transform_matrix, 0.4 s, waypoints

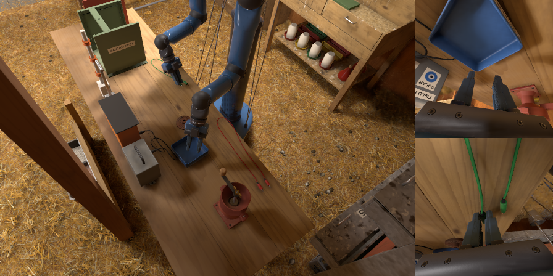R 297 1 37, -11 49 -87, -97 -23 0, 12. L 459 439 94, 36 34 -87, -69 72 0, 36. Base. Camera 762 961 1102, -32 -45 -84, -85 53 4
right matrix: 0.199 -0.973 -0.113 0.297 -0.843 -0.229 0.487 0.001 -0.500 -0.001 -0.866 0.037; gripper: 0.012
left matrix: -0.628 -0.690 0.361 0.459 -0.599 0.724 0.342 0.439 -0.497 -0.001 -0.868 0.094; gripper: 0.036
base: 0.000 0.000 0.000

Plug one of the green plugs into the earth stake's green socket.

right matrix: -0.002 -1.000 0.003 0.333 -0.867 0.003 0.499 -0.006 -0.499 -0.002 -0.867 0.078; gripper: 0.000
left matrix: -0.628 -0.690 0.361 0.458 -0.599 0.724 0.342 0.439 -0.498 -0.002 -0.867 0.094
